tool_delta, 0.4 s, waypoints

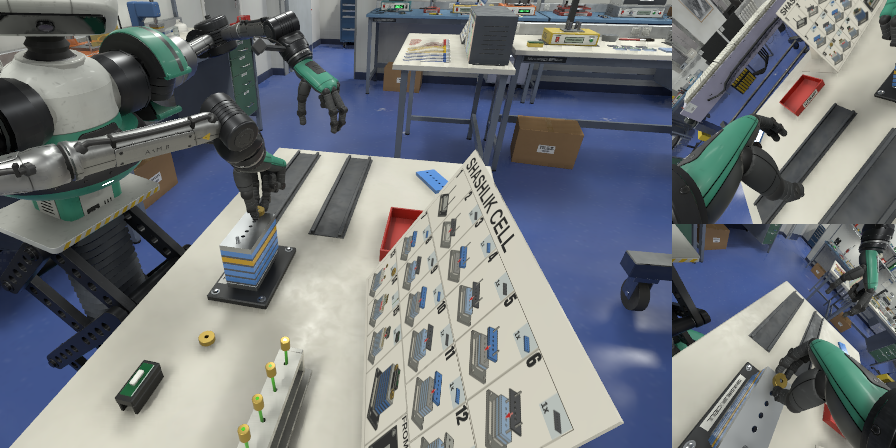R -144 374 630, 1 100 -1, 12 1 99, 17, tips 15 31 124, 24 64 126, 6 62 126, -10 43 56, -22 42 51. L -40 313 913, 0 100 -1, -84 1 54, 77, tips 15 -1 124, 24 -93 126, 6 -93 125, -10 -40 66, -21 -39 60. Base. Camera 496, 0 54 84, 100 0 0

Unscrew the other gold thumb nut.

R500500500499501399485t499510497i499493497m501494498r500500500l500500500 L500500500500500500501t500500500m500500500r500500500l500500500 B500500500
